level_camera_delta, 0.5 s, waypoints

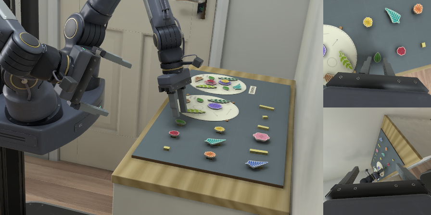R -74 406 1035, 80 42 42, -37 91 -20, 110. L 104 598 1378, 25 95 -17, -57 0 -82, 33. Base. Camera 653, 3 39 92, 100 -8 0

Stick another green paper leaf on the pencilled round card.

R500500501500500500500 L505524495500500500500 B500499500
